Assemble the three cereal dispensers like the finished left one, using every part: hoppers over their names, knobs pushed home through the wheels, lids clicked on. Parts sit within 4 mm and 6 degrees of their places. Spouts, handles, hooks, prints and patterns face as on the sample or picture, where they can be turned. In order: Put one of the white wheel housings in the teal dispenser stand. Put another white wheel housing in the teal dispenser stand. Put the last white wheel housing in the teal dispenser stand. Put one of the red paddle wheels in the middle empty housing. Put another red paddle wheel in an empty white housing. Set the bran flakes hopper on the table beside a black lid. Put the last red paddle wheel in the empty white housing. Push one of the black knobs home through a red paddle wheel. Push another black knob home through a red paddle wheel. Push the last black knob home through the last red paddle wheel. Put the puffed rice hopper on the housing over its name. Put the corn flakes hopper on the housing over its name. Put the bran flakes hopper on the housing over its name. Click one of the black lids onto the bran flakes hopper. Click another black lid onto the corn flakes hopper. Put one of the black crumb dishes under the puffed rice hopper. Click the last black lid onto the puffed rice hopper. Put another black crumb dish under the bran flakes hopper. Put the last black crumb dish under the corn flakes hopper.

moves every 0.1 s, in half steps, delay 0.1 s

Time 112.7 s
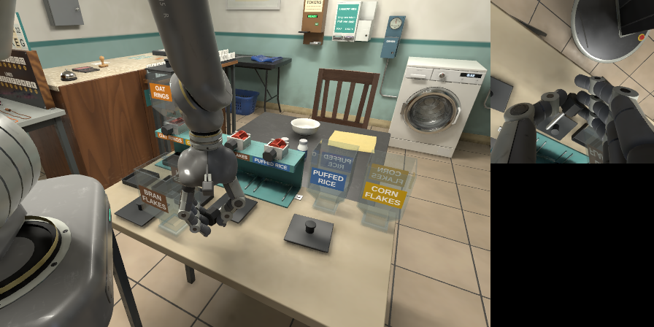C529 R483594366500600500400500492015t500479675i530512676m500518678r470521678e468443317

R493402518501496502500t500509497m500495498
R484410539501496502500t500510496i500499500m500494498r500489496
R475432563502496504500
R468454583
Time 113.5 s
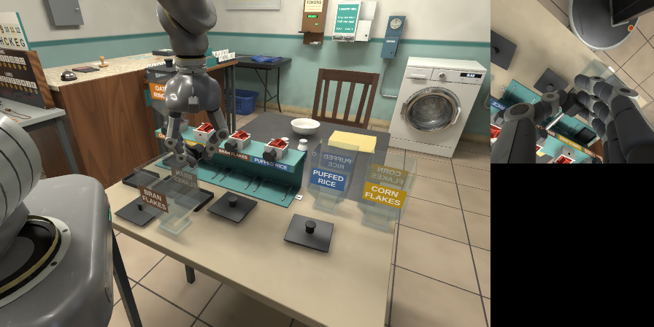C529 R473569392498600501401498487015t500480675i530512676m500518678r470520678e455438314

R461502597503496501500
R461502597503496501500t500509497m500495498
R461502597
R462504595503498501500t500508497i500501500
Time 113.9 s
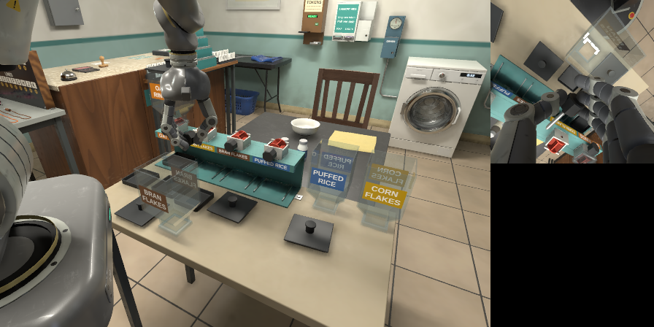C529 R464570414497600502401497485015t500479675i530512676m500518678r470520678e468445328

R465514591503496501500
R467528584503496501500r500490496
R473548568503496501500
R481566547
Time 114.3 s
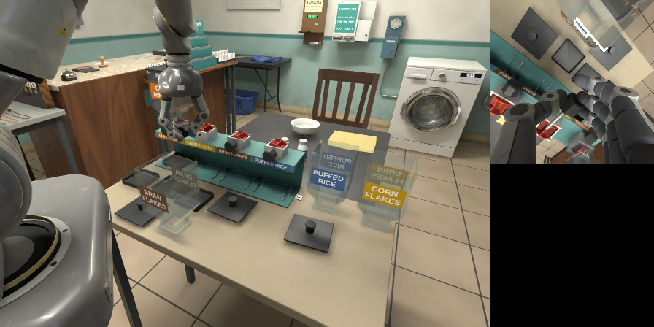C529 R457574434496600502402497482015t500479675i530513676m500518678r470520678e473455346

R490564526503498501500
R498550510t500510496i500499500r500489496
R500526500
R501508497
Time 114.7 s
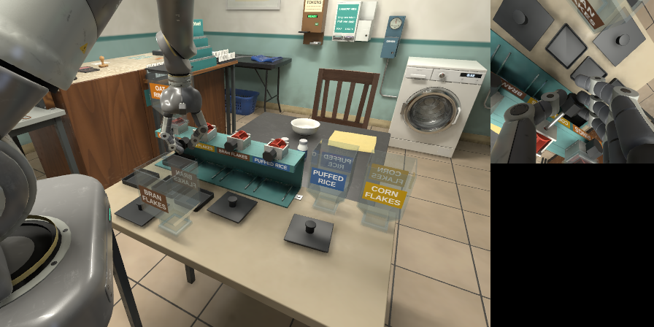C529 R455587439496600502402496481015t500479675i530512676m500518678r470520678e475464357

Rt500509497
hold
hold
R498498501499500498500
R496498502498500494500
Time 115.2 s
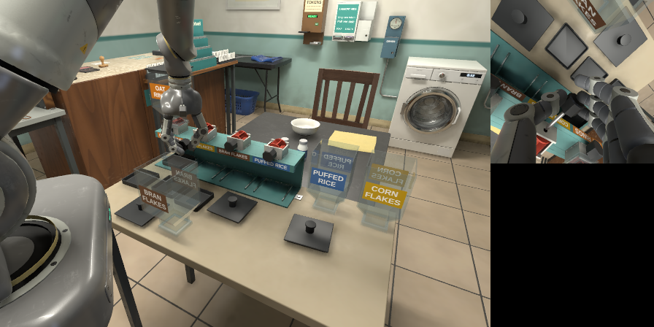C529 R455587439496600503402496481015t500479675i530512676m500518678r470520678e476464357

R494498502497500493500
R496498502495500493500
R502500504
R503500507
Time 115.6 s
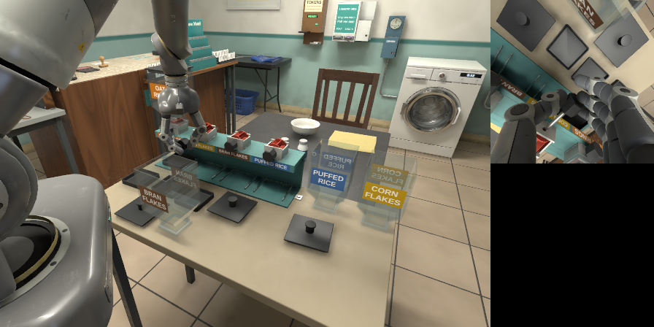C529 R454587440500600500402500481015t500479675i530512676m500518678r470520678e473464359

R504500509
R504500509
R504500509
R506498508
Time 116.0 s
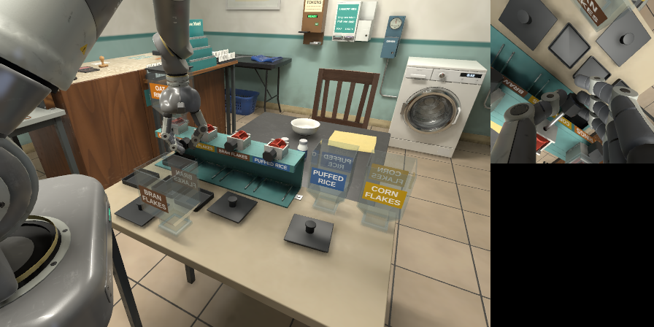C529 R455587441500600500402500481015t500479675i530512676m500518678r470520678e473465360

R506498508
R505500511
R504502509
R504500509
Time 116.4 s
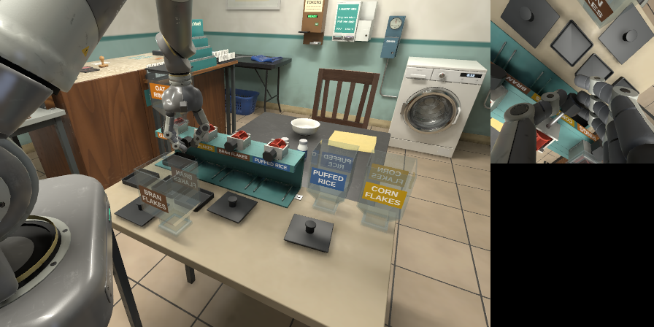C529 R456587443500600500402500481015t500479675i530512676m500518678r470520678e473466361

R505498511
R505500511
R504500509
R504500509
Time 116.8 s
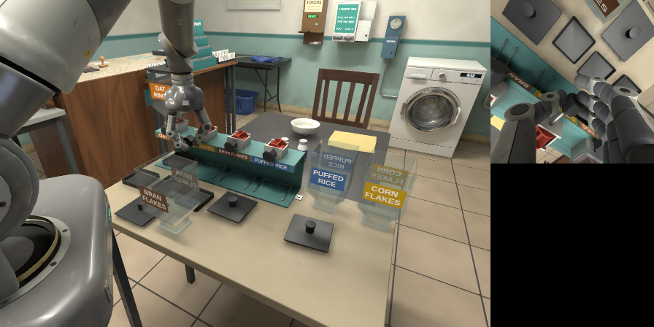C529 R457587446500600500402500481015t500479675i530512676m500518678r470520678e473467362

R505500511
R505500511
R504500509
R504498509
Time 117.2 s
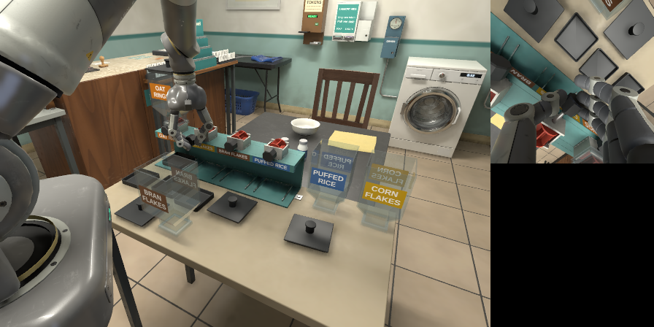C529 R458587448500600500402500481015t500479675i530512676m500518678r470520678e474469364

R505500511
R505500511
R504500509
R504500509
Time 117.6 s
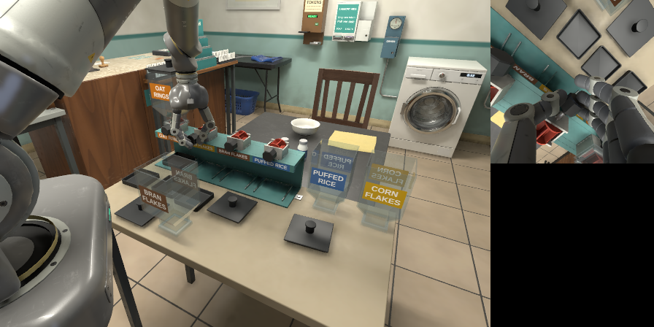C529 R460587450500600500402500481015t500479675i530512676m500518678r470520678e474470365

R504500509
R504500509
R505500511
R505500511
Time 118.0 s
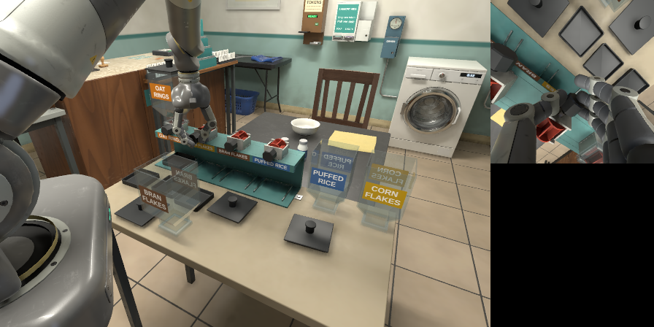C529 R461587452500600500402500481015t500479675i530512676m500518678r470520678e474471366

R504500509
R504500509
R503500507
hold
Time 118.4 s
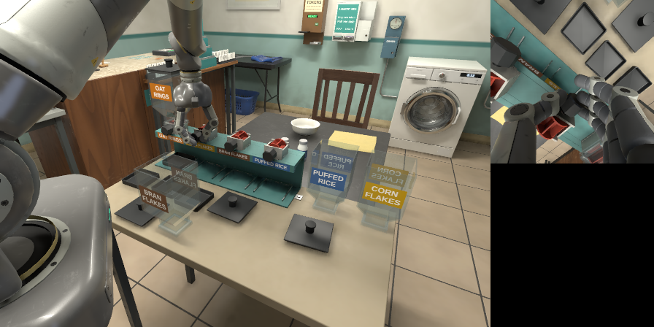C529 R462587454500600500402500481015t500479675i530512676m500518678r470520678e474473367

hold
R500500500
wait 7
Rt500507498m500496499r500491497
Rt500503499m500499500r500497499
Rt500499500i500501500m500501500r500501500
R500500500t500498500i500502500m500502500r500502500
Rt500497500i500504500m500503500r500503500
Rt500496500i500505500m500504500r500504500
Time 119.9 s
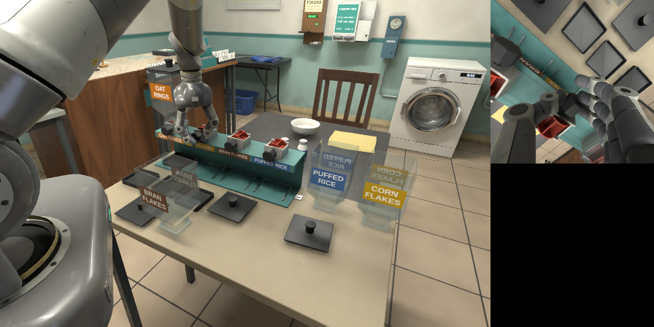C529 R462587454500600500402500481018t500477675i530513676m500519678r470522678e474473367

Rt500493500i500510501m500508500r500506500
Rt500493500i500510502r500503500
Ri500508502m500504500
Rt500498500i500505501
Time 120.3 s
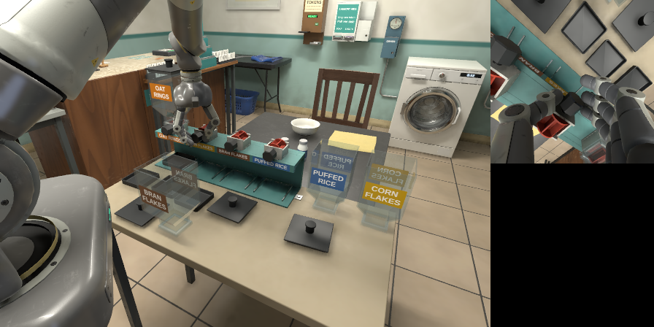C529 R462587454500600500402500481032t500471676i530523677m500526678r470527678e474473367

R501500497t500496500i500506501m500503500r500503500
R494494485500504500500t500488500i500514500m500512500r500512500
R486484471500510500500t500480500i500521500m500520500r500520500
R485466461500524500500t500475500i500526500m500525500r500525500
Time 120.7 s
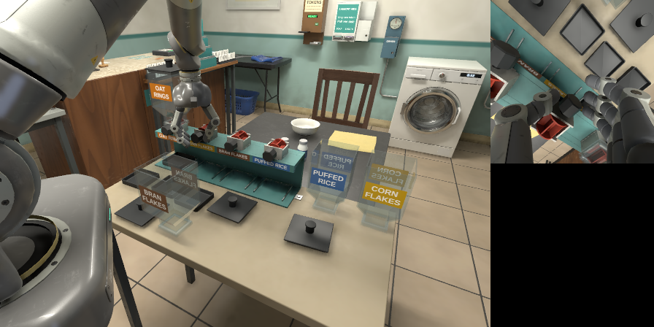C529 R461586452500600500401500483046t500464676i530533678m500533678r470533678e474472366

R493454457500538500500t500472500i500527500m500527500r500527500
R518460462500544500500t500474500i500527500m500527500r500527500
R545472468500546500500t500481500
R565482474498546501500r500510499
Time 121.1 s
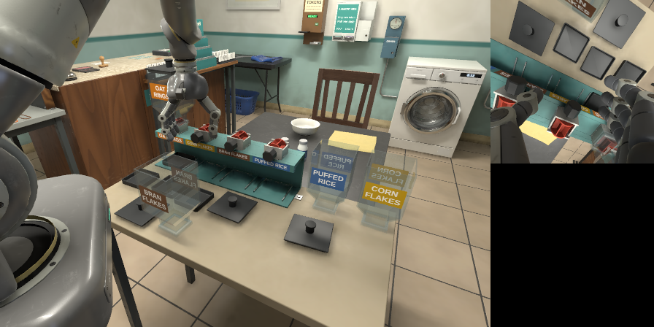C529 R462578443501600500401501512107t500434676i530565679m500565679r470566679e471462358

R575486477498546501500
R580490479500546500500
R584492477500544500500
R585492479500544500500
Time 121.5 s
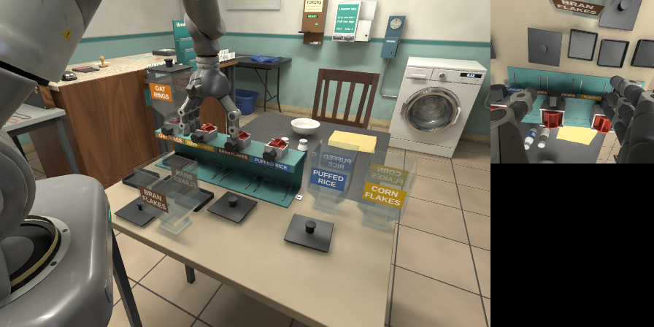C529 R479575438500600500411500546120t500428676i530571678m500571678r470571678e473459352

R586492478500544500500
R585494479500546500500
R585494479500546500500
R585494479500544500500
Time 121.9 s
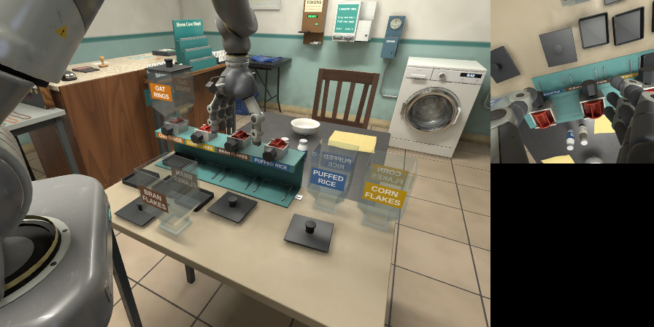C529 R498573433500600500433500574120t500427676i530571678m500571678r470571678e477459348

R585492479499544498500
R585492479499544498500
R585492479500544500500
R585494479500546500500
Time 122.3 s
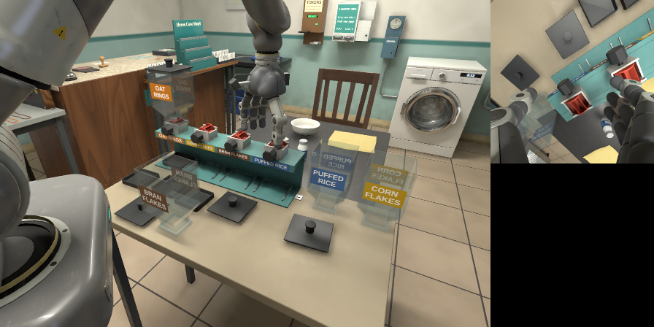C529 R517572428500600500462500593120t500427676i530571678m500571678r470571678e481460346

R585494479500546500500
R585492479502544499500
R585492479500544500500
R585492479499544498500
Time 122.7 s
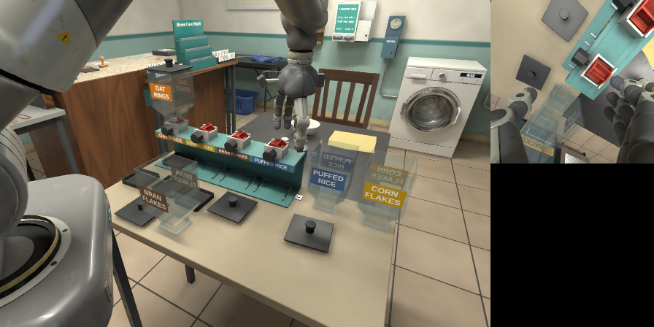C529 R536570423500600500497500600120t500427676i530571678m500571678r470571678e486463345

R583494480499544498500
R580496479502546499500
R578500479502544499500
R563508484500536500500
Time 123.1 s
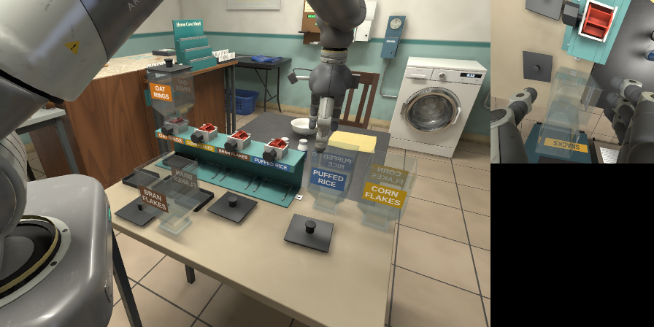C529 R554569418500600500532500595120t500427676i530571678m500571678r470571678e492469347

R540514492500526500500
R520510496499514498500
hold
R500498500
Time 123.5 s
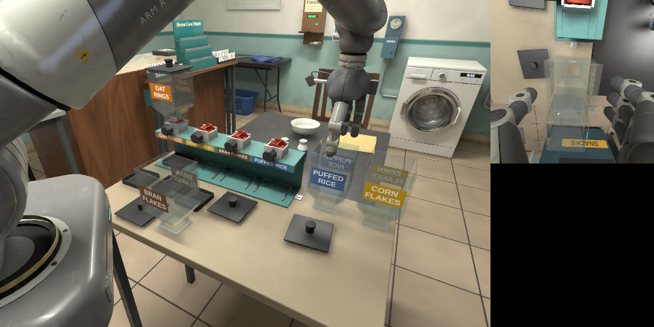C529 R562571416500600500547500588120t500427676i530571678m500571678r470571678e496474348

R500500500
R500502500
R500512500
R500524500
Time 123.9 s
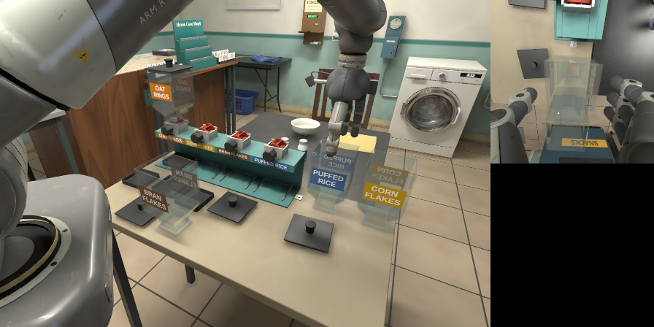C529 R562571416500600500547500588120t500427676i530571678m500571678r470571678e496474348

R500534500
R500536500
R498534501
R498528501
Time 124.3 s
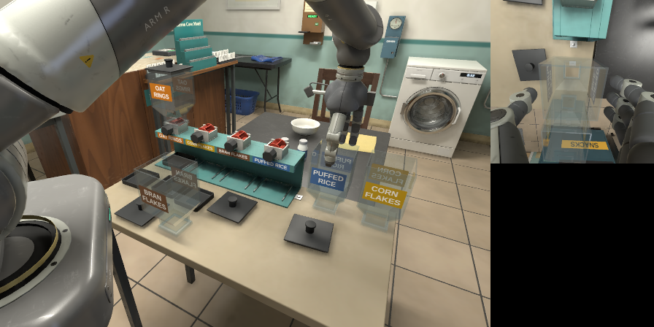C529 R562579416500600500547500588120t500427676i530571678m500571678r470571678e497476349

R500518500
hold
hold
Rt500506500i500497500m500498500r500496500
Rt500507500i500489500m500489500r500488500
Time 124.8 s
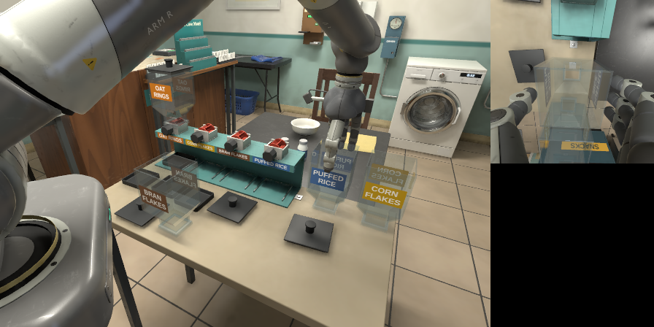C529 R562582417500600500547500588120t500427676i530571678m500571678r470571678e498478350

Rt500509500i500488500r500488500
Rt500508500i500495500m500491500r500495500
Ri500496500r500499500
Rt500505501i500495500m500496500r500494500
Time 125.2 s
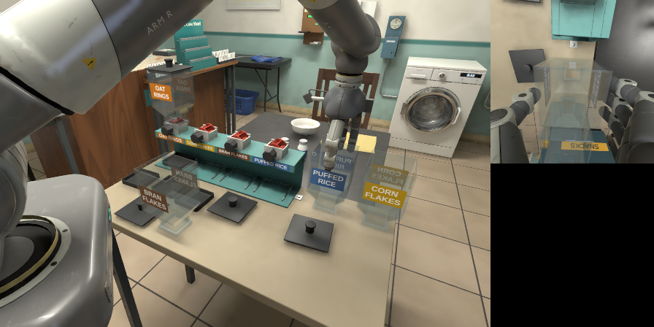C529 R562582417500600500547500588104t500434676i530562678m500562678r470562678e498478350

Rt500518501i500488500m500489500r500486500
Rt500530499i500482500m500483500r500481500
Rt500527499i500486500m500487500r500485500
Rt500527498i500484499m500485499r500483499
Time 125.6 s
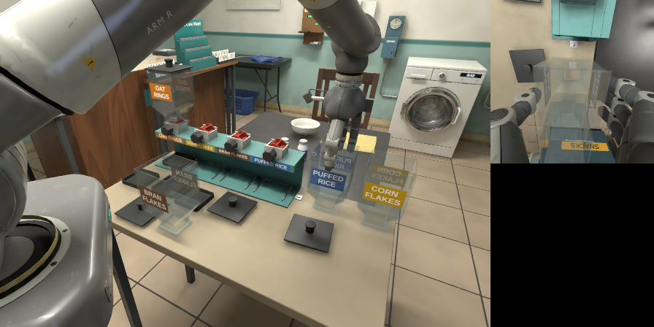C529 R562582417500600500547500588100t500435677i530559678m500559678r470559678e498478350

R500500500t500522499i500486500m500487500r500486500
Rt500518500i500489500m500490500r500488500
Rt500514500i500491500m500492500r500490500
R500498500t500510500i500493500m500494500r500492500
R499484498t500508500i500494500m500495500r500493500
R498464496t500507500i500495500m500496500r500494500
R492438486t500507500i500496500m500497500r500495500
R485418476t500506501
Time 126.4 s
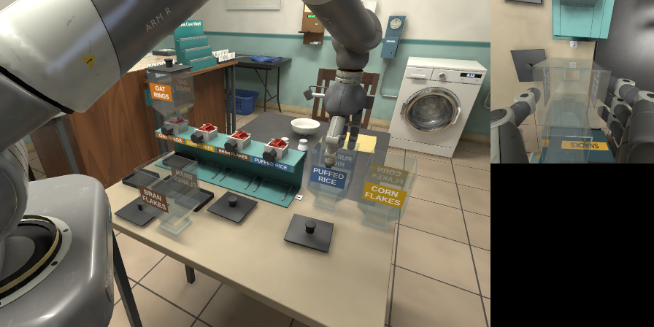C529 R562578416500600500547500588102t500433676i530559678m500559678r470558678e497476349

R475406478
R467406488
R457412507
R449418524t500508500
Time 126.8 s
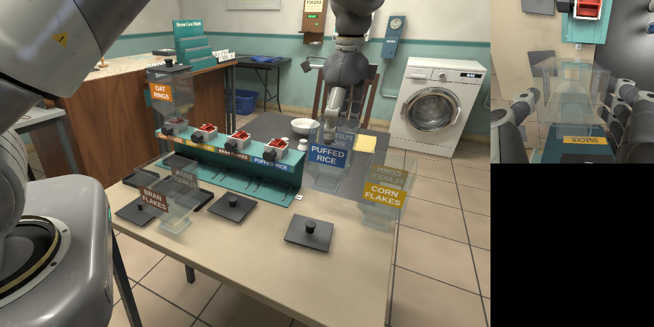C529 R556559412501600500547499588102t500433676i530559678m500559678r470558678e490465343

R443424540t500509500
R442430547
R440434548t500508501
R438434548
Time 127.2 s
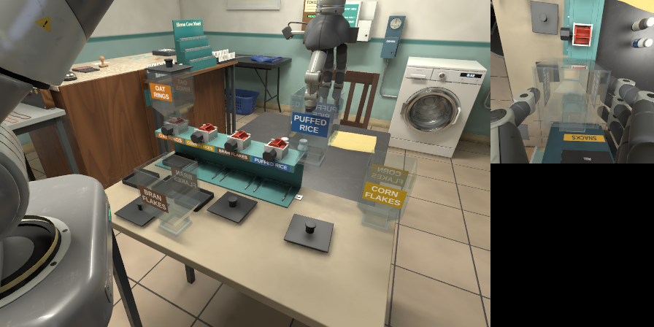C529 R544542420501600500547500588102t500433676i530559678m500559678r470558678e482459344

R437438551500502500500
R438450553
R446488547
R455528537
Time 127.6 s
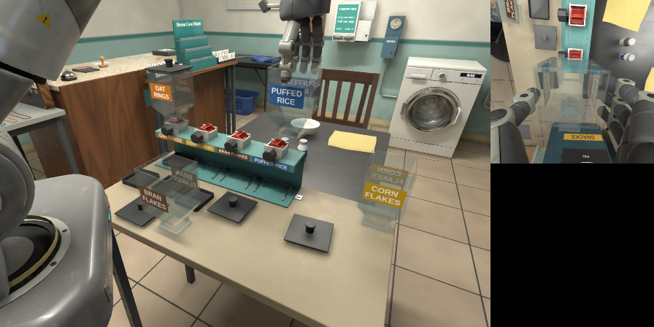C529 R531529431501600500548500588102t500433676i530559678m500559678r470558678e476458349

R472544521
R491540508
R500522500
R501506497
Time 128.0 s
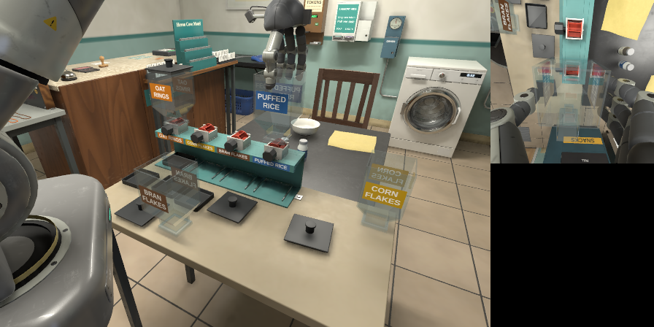C529 R524537437501600500548500588102t500433676i530559678m500559678r470558678e475460352

hold
hold
hold
hold
R500500500
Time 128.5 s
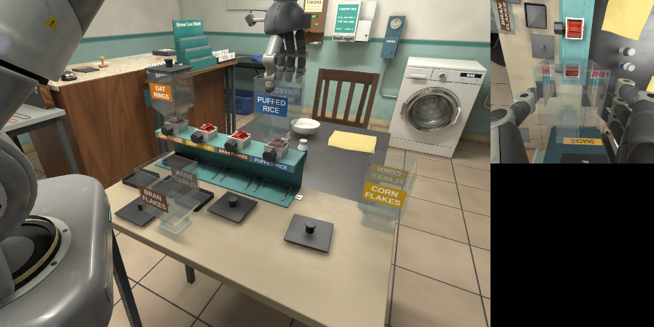C529 R524538437500600500548500588102t500433676i530559678m500559678r470558678e475460352

R501504502
R501508502
R500508500
R499508498
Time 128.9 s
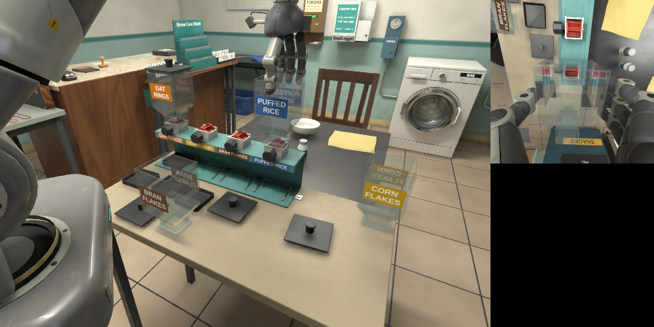C529 R524539437500600500548500588102t500433676i530559678m500559678r470558678e475460352

R499508498
R500510500
R500510500
R500506500
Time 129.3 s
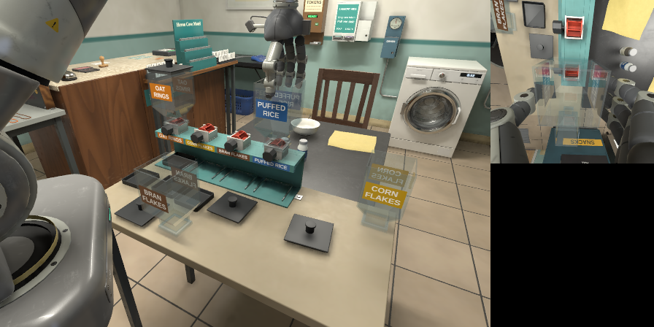C529 R524542437500600500548500588102t500433676i530559678m500559678r470558678e475460352

R499504498
hold
R500498500
hold
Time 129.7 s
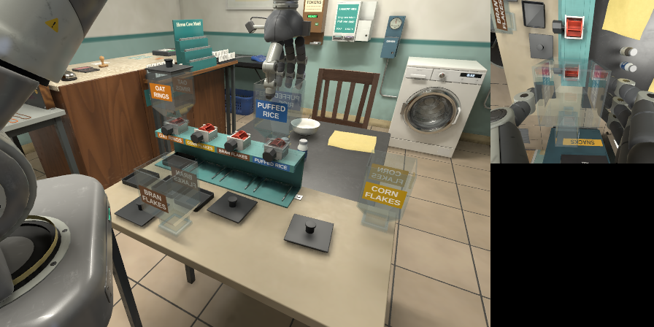C529 R524542437500600500548500588102t500433676i530559678m500559678r470558678e475460352

R500500500
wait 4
Rt500504500i500498500m500498500r500498500
Rt500499500i500501500m500501500r500501500
Rt500498500i500502500m500502500r500502500
R499500498t500497500i500503500m500503500r500503500
Rt500496500i500504500m500504500r500504500
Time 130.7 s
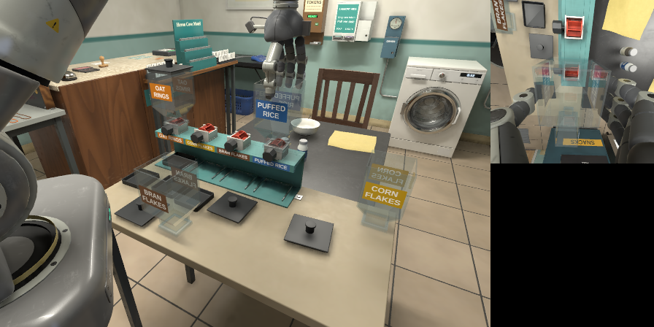C529 R524542437500600500548500588105t500432676i530560678m500560678r470560678e475460352

Rt500495500i500507500m500507500r500508500
R500500500t500498500i500506500
hold
Rt500501500
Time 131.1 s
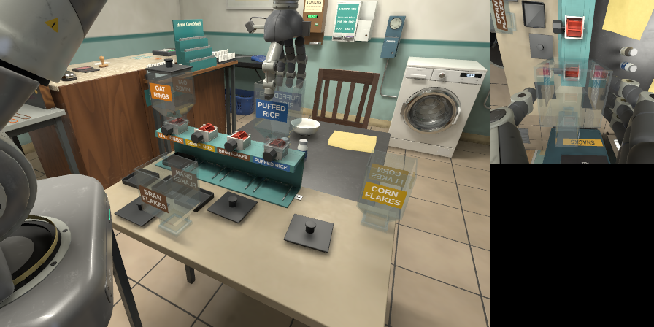C529 R524542437500600500548500588115t500428676i530567678m500567678r470567678e475460352

Rt500501500
R500488500
R500470500i500501500m500501500
R503452497t500497500i500504500m500504500r500503500
R510436493
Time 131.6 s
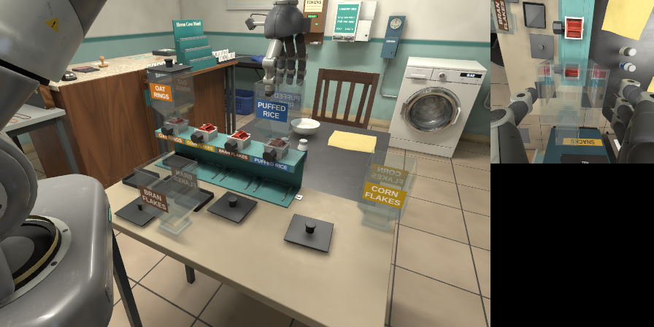C529 R524539437500600500548500588114t500430676i530567678m500567678r470568678e475460352

R533448481r500503500
R565478463
R584508453
R588524451
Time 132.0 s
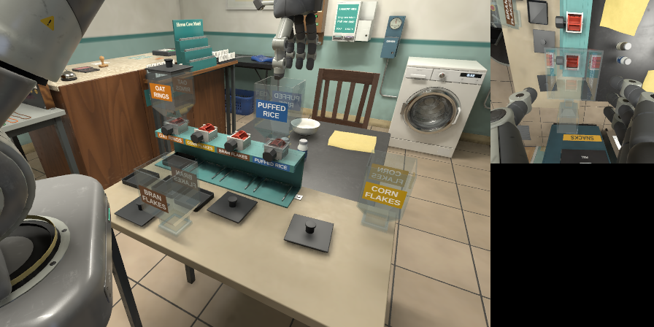C529 R532529433501600500548500588120t500427676i530571678m500571678r470571678e477460350

R583534451
R584536453500502500500
R584538453
R584538453
